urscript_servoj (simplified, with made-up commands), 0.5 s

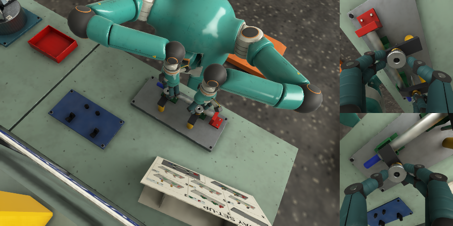R joints 130 46 -79 120 111 -83 53, 338 -3 982, 0 0 -100, 66 75 0, 26, tips 0 -23 145, 12 21 146, -12 21 146. L joints 115 71 -67 130 -71 92 48, 365 144 983, -1 0 -100, 79 -61 -1, 40, tips 0 29 145, 12 -28 146, -12 -28 147. Torso joints 410. Camera 803 106 1766, -43 -7 -90, -36 93 9
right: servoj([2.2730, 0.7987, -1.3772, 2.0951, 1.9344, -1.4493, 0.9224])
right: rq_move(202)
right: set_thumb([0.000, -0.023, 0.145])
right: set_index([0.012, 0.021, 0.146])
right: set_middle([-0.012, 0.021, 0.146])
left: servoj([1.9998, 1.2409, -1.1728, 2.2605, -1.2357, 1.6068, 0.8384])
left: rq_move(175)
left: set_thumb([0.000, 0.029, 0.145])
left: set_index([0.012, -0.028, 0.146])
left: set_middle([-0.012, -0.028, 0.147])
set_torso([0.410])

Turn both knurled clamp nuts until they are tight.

right: servoj([2.3912, 0.8102, -1.5138, 2.0922, 1.9945, -1.3371, 2.0563])
right: rq_move(232)
right: set_thumb([0.000, 0.002, 0.135])
right: set_index([0.012, 0.004, 0.140])
right: set_middle([-0.012, 0.002, 0.139])
left: servoj([2.0942, 1.2622, -1.2916, 2.2629, -1.2190, 1.5423, 1.9319])
